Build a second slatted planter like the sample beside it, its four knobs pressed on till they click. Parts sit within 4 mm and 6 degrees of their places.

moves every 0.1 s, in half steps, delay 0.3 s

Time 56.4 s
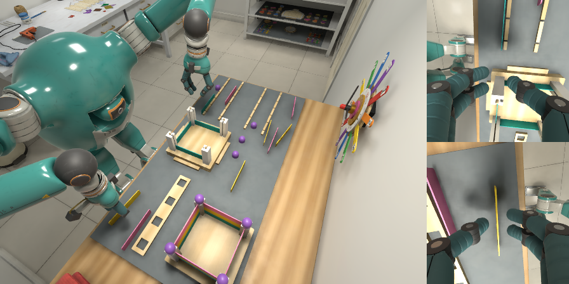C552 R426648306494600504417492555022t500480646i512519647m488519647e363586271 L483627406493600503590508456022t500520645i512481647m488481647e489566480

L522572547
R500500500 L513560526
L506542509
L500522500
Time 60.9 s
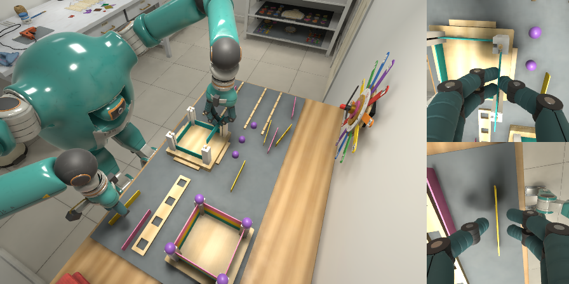C552 R426648306493600504417492555022t500480646i512519647m488519647e363586271 L500628367494600503589507455000t500508644i512494646m488494646e495565440

L498510500
L500512500
L500512500
L500514500
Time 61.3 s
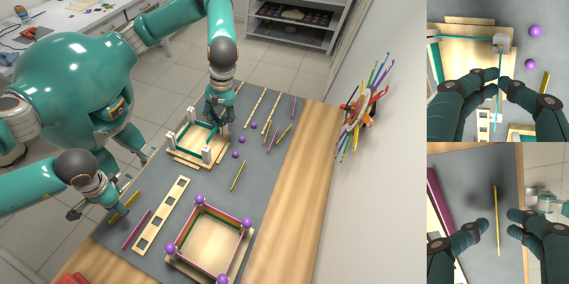C552 R426648306493600504417492555022t500480646i512519647m488519647e363586271 L500629367495600499589504455000t500508644i512494646m488494646e495565442

L500518500
L500530500
L500542500
L500546500
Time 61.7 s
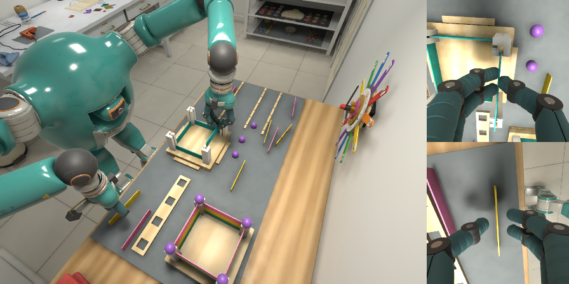C552 R426648306493600504417492555022t500480646i512519647m488519647e363586271 L500632367495600499589504455000t500508644i512494646m488494646e495566442

L500548500
L500548500
L500546500
L500534500
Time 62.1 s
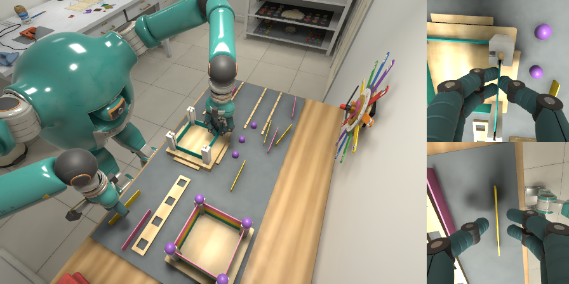C552 R426648306493600504417492555022t500480646i512519647m488519647e363586271 L500641367495600499589504455000t500508644i512494646m488494646e497569442

L500520500500498500500
L500508500
hold
hold
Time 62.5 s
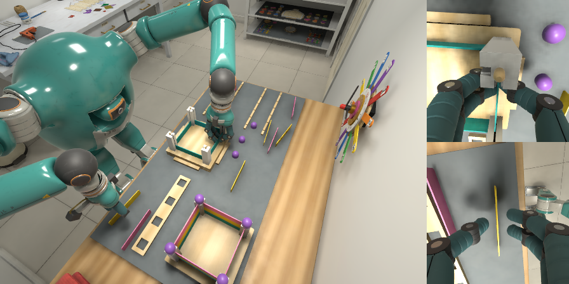C552 R426648306493600504417492555022t500480646i512519647m488519647e363586271 L500650367495600500589504455000t500508644i512494646m488494646e498573441

hold
hold
hold
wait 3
Lt500487494i500509496m500509496
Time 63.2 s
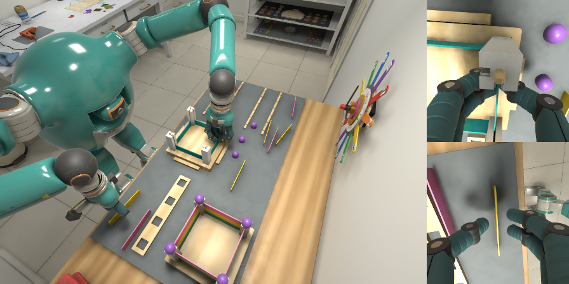C552 R426648306493600504417492555022t500480646i512519647m488519647e363586271 L500650367495600499590504456000t500508644i512494646m488494646e498574441

Lt500494497i500504498m500504498
Lt500501500i500499500m500499500
Lt500502500i500498500m500498500
Lt500503500i500497500m500497500
Lt500504500i500496500m500496500
Lt500510500i500490500m500490500
Lt500508501
Lt500506501i500492500
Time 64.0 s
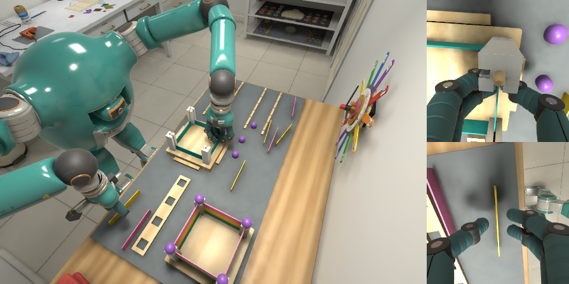C552 R426648306493600504417492555022t500480646i512519647m488519647e363586271 L500650367495600499590504456001t500510644i512492646m488492646e498574441

hold
Lm500498501
hold
hold
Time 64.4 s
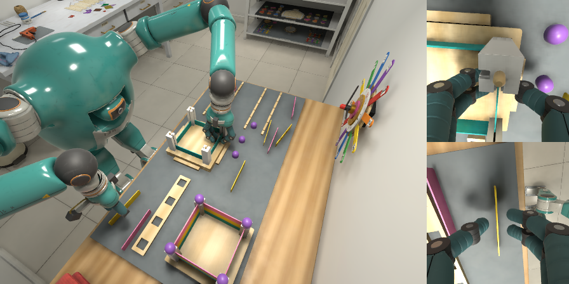C552 R426648306493600504417492555022t500480646i512519647m488519647e363586271 L500650367495600499590504456019t500519645i512483646m488483646e499574441

Le498494498
L500498500t500501500
L500486500
L500472500
L500450500
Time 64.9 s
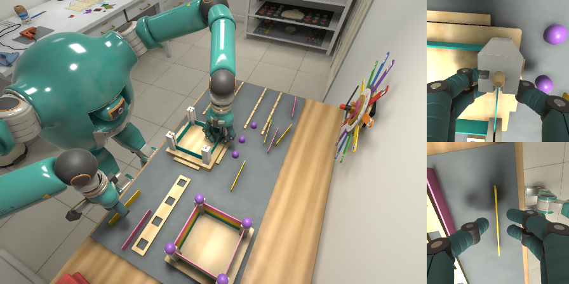C552 R426648306493600504417492555022t500480646i512519647m488519647e363586271 L500650367495600499590504456022t500519645i512481646m488481647e498573441

L500428500
L507414503
L515410505
L542434514502498502500
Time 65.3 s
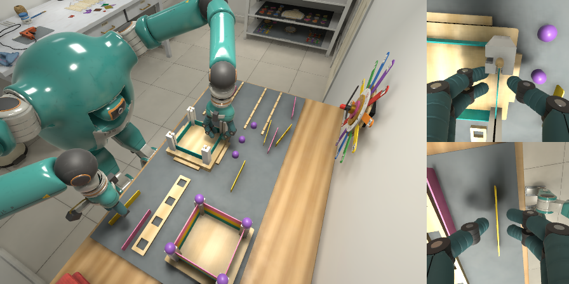C552 R426648306493600504417492555022t500480646i512519647m488519647e363586271 L500642367495600499590504456022t500520645i512481646m488481647e497571441

L573468526502496502500e500498508
L593500534502496502500e506510507
L597516533502496502500
L592530532502496502500
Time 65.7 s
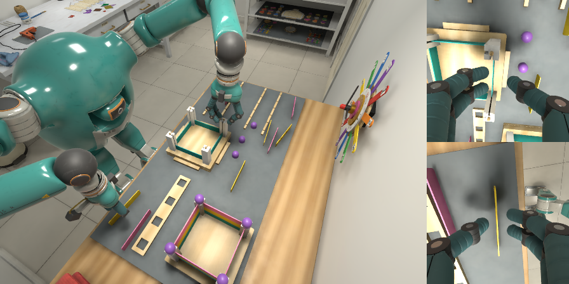C552 R426648306493600504417492555022t500480646i512519647m488519647e363586271 L506626369495600500590504457022t500520645i512481646m488481647e495565443

L592536530502496502500
L590542531502494500500
L586548529502494500500
L577554525502496500500
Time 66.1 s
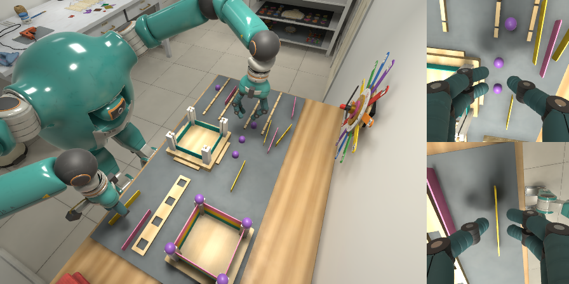C552 R426648306493600504417492555022t500480646i512519647m488519647e363586271 L527630376493600501591506460022t500520645i512481646m488481647e497570443

L564560522502496500500
L542554514
L518542507500498500500
L504524501
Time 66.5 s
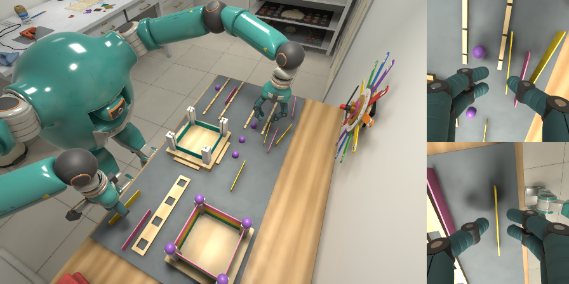C552 R426648306493600504417492555022t500480646i512519647m488519647e363586271 L545640382493600502593508463022t500520645i512481646m488481647e500579438

L500510500
hold
hold
L498510498500502500500t500499500i500501500m500503499
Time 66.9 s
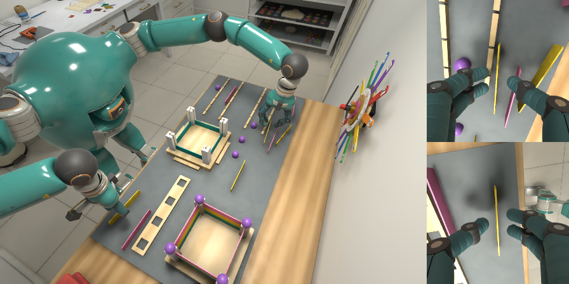C552 R426648306493600504417492555022t500480646i512519647m488519647e363586271 L549648383493600503593508464022t500520645i512481646m488481647e501585436

L495520497t500496500i500504500m500506499
L493526497500502500500
L496524499t500496500i500504500m500505500
L498518502t500496500i500504500m500504500
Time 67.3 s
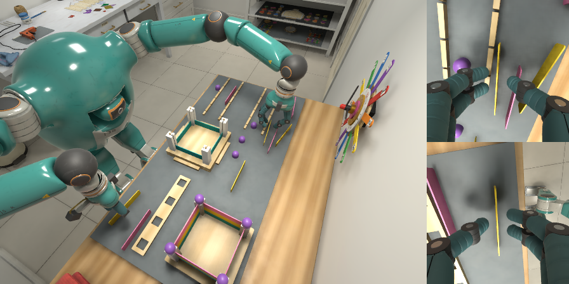C552 R426648306493600504417492555022t500480646i512519647m488519647e363586271 L548650383493600503593508463021t500520645i512481646m488482647e501585436

L500512500t500496500i500504500m500504500
L500506500t500496500i500504500m500504500
Lt500496500i500504500m500504500
Lt500496500i500504500m500504500
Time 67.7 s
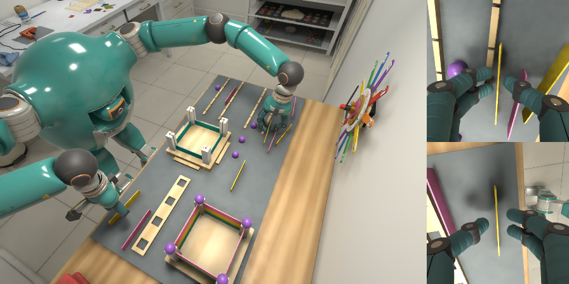C552 R426648306493600504417492555022t500480646i512519647m488519647e363586271 L547654383493600503593508463011t500515645i512486646m488488646e502587437

Lt500496500i500504500m500504500
Lt500496500i500504500m500504500
L502502500t500496500i500505500
L502488500t500501500m500499500
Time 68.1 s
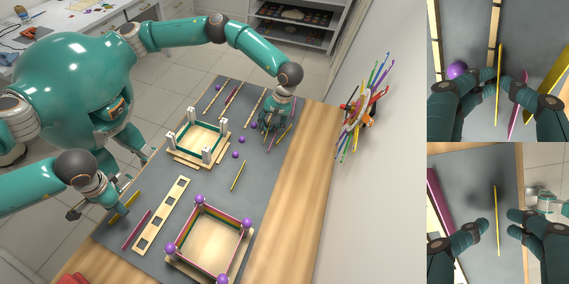C552 R426648306493600504417492555022t500480646i512519647m488519647e363586271 L547654383493600503593508463003t500510645i512489646m488492646e502587437

L500472500t500497499i500502499m500503499
L498448498t500491495i500505497m500508496
L493432497500502500500t500485493i500508496m500513495
L478416490500504500500t500484492i500510495m500513494
